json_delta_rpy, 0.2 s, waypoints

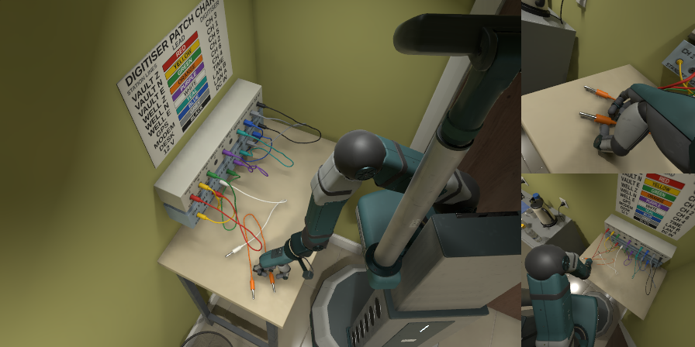R -9 453 853, -21 4 -98, 19 98 0, 14, tips 18 27 106, 17 68 108, 6 44 74. Base. Camera -418 452 2004, 57 2 -82, -3 -100 -4

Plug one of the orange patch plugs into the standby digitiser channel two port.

{"arm": {"position": {"x": -2.2, "y": 0.7, "z": -7.2}, "rotation": {"roll": 0.0, "pitch": -0.1, "yaw": 0.3}, "grip": 0.15, "thumb": {"thumb_x": 0.0, "thumb_y": -0.2, "thumb_z": 0.0}, "middle": {"middle_x": 0.0, "middle_y": 0.0, "middle_z": -0.1}}}
